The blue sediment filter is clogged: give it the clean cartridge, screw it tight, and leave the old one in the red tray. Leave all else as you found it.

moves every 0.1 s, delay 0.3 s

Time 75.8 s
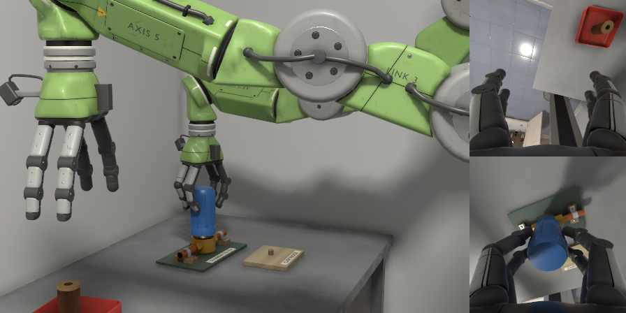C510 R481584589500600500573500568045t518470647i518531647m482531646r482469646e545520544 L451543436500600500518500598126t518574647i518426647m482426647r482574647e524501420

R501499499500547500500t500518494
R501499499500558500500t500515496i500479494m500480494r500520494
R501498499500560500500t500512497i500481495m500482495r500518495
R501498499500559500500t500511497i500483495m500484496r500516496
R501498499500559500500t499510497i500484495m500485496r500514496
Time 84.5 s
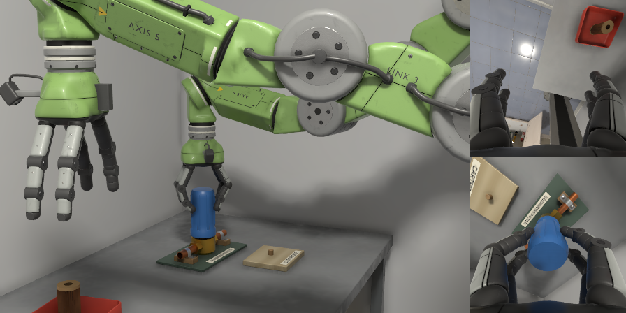C510 R482585589500600500401500486039t518472646i518527646m482527646r482472646e545528544 L451543436500600500518500598126t518574647i518426647m482426647r482574647e524501420

R501499499500555500500
R501499498501534500500
R501499498501512500500
hold
hold
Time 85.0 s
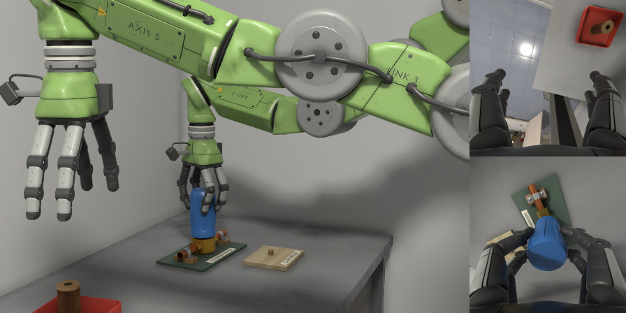C510 R481585589500600499442501582039t518472646i518527646m482527646r482472646e544528545 L451543436500600500518500598126t518574647i518426647m482426647r482574647e524501420

Rt500506498i500492498m500492498r500509498
Rt500502500i500497500m500497500r500503500
R502499499500499500500t500499500i500501500m500501500r500499500
Rt500499500i500501500m500501500r500499500
Rt500498500i500502500m500502500r500498500
R501499498500495500500t500497500i500502500m500502500r500498500
